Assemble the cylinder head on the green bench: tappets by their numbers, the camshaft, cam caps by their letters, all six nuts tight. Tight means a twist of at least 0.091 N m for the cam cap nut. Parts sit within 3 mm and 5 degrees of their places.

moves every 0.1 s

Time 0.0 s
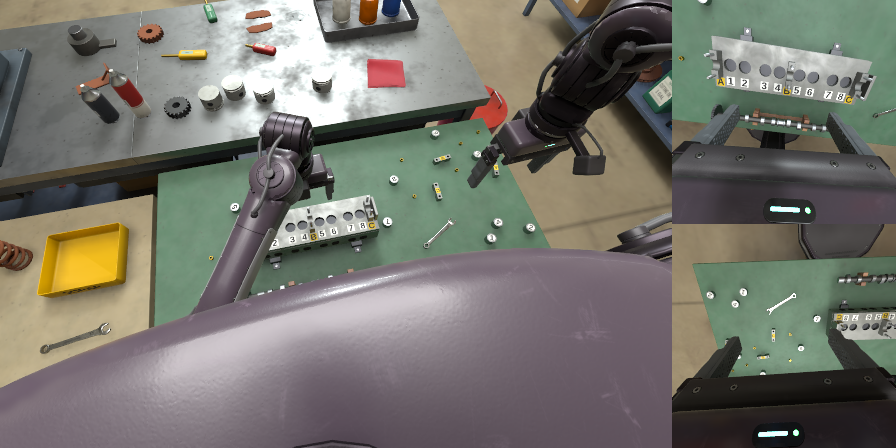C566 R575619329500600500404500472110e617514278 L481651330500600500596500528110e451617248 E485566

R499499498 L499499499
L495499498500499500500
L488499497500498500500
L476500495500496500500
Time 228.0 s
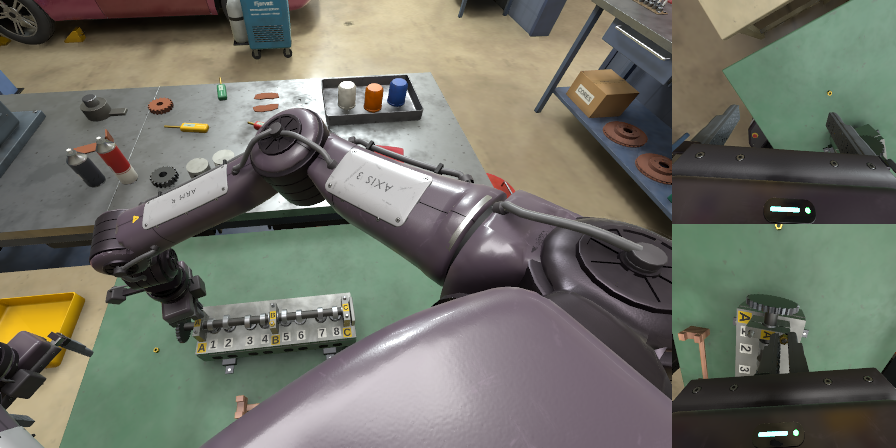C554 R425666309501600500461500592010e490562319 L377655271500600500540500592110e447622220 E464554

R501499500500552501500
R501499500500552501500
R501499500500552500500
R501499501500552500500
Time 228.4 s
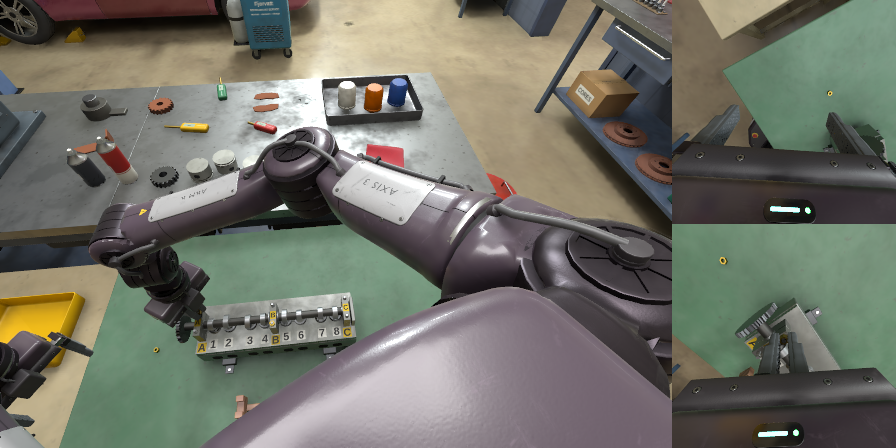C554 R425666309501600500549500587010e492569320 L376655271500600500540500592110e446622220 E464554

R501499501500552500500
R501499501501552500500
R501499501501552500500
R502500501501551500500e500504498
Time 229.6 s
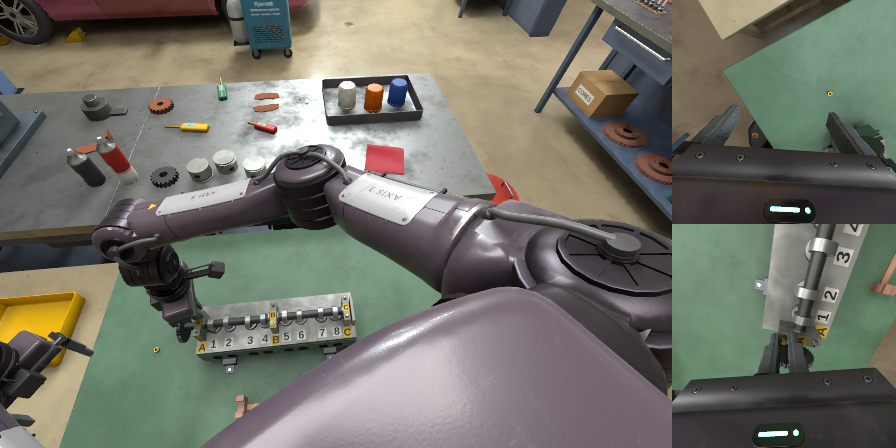C554 R425666309500600500533500406010e494575319 L377655271500600500540500592110e447622220 E464554

R503500501501528500500
R503500501501527499500e497499497
R503500501500527499500
R503500500500526500500e498500499
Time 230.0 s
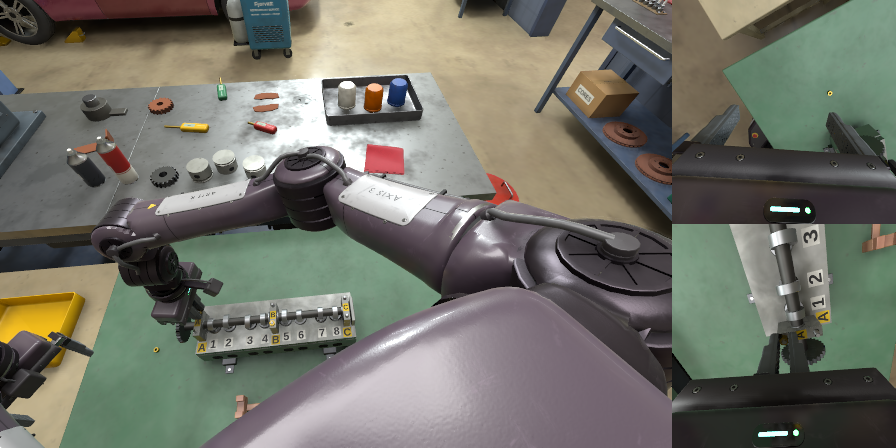C554 R425666309500600500493500400011e494575319 L377655271500600500540500592110e446622220 E464554

R502500500500516500500
R502500501500506500500
hold
hold
R502500501501500500511
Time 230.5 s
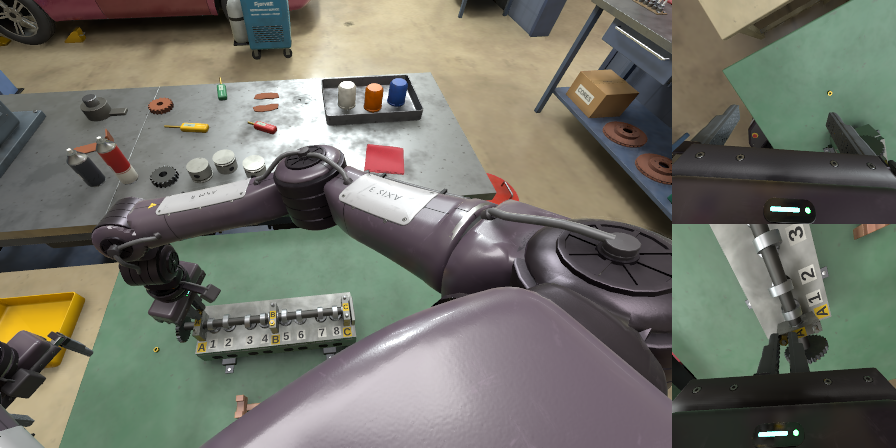C554 R425665309500600500483500401011e494575319 L376655271500600500540500592110e446622220 E464554

hold
hold
hold
hold
R501499498
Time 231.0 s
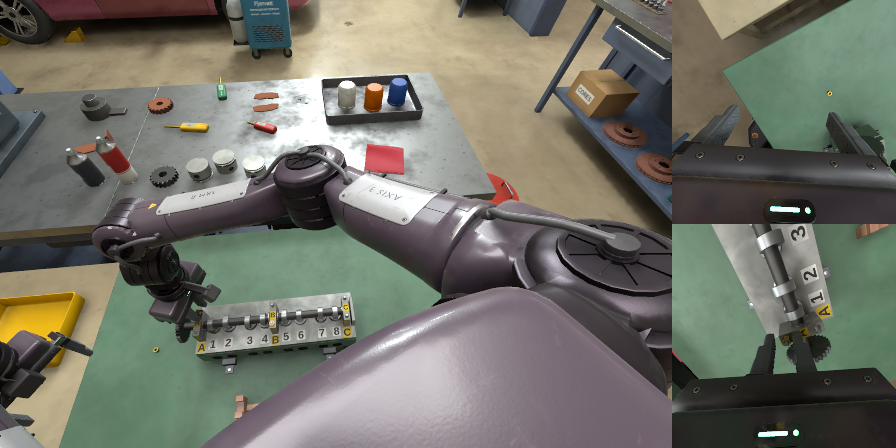C554 R425666309500600500483500401022e494575319 L376655271500600500540500592110e446622220 E464554

R501497498
R503491499500499500500e501492503
R508485501500497500500e503485509
R522482506500492501500e515478522
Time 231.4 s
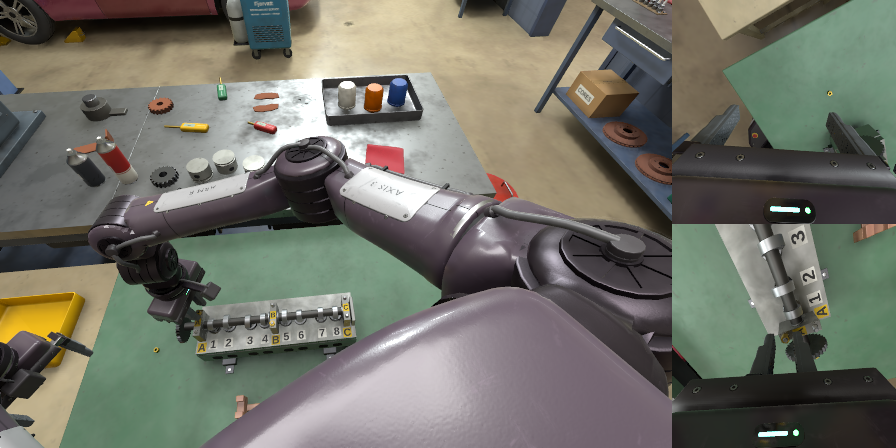C554 R426662309500600500485500401022e495571321 L377655271500600500540500592110e447622220 E464554

R538482510500488500500e527472530
R548486512500485500500e535477530
R551491512500483500500e542487527
R551494512499483500500e542492522
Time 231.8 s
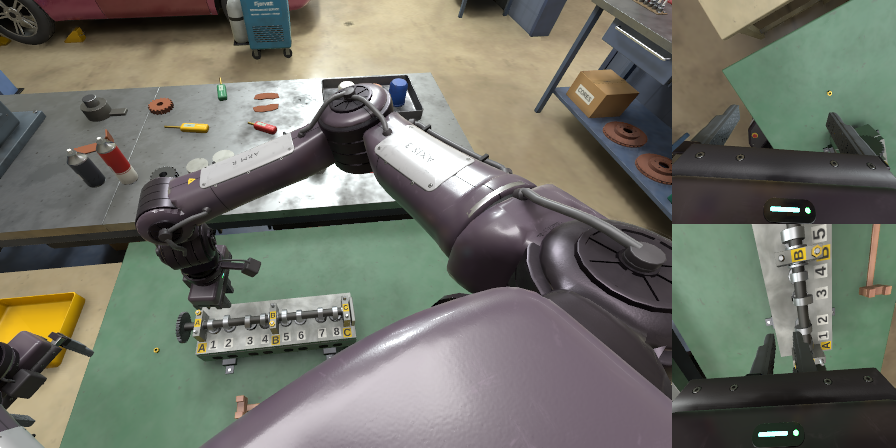C554 R445657315500600501507501400022e511562335 L376655271500600500540500592110e446622220 E464554

R551495512499483499500e543492518
R551497513500482499500e545491515
R551500513500482500500e545492511
R551502513500483500500e547492508
